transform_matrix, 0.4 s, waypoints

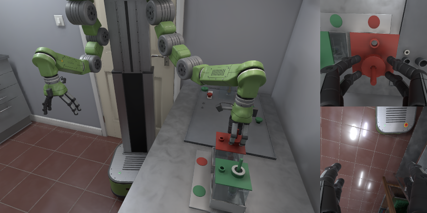R 373 -265 972, 0 0 -100, 0 100 0, 126, tips 18 -74 147, 18 74 147, -18 74 147, -18 -74 147. L 545 504 972, 0 0 -100, -98 21 0, 51, tips 18 34 147, 18 -34 147, -18 -33 147, -18 33 147. Base. Camera 1124 243 1454, -85 -4 -52, -4 100 -1
right matrix: -1.000 0.000 -0.002 0.373 0.000 1.000 -0.001 -0.265 0.002 -0.001 -1.000 0.972; gripper: 0.126; thumb: 0.018 -0.074 0.147; index: 0.018 0.074 0.147; middle: -0.018 0.074 0.147; ring: -0.018 -0.074 0.147
left matrix: -0.207 -0.978 0.001 0.545 -0.978 0.207 0.000 0.504 0.000 -0.001 -1.000 0.972; gripper: 0.051; thumb: 0.018 0.034 0.147; index: 0.018 -0.034 0.147; middle: -0.018 -0.033 0.147; ring: -0.018 0.033 0.147
base: 0.000 0.000 0.000

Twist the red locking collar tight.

right matrix: -1.000 0.000 -0.001 0.374 0.000 1.000 0.000 -0.265 0.001 0.000 -1.000 0.972
left matrix: 0.391 -0.920 -0.002 0.545 -0.920 -0.391 -0.001 0.504 0.000 0.002 -1.000 0.967; ring: -0.018 0.034 0.146
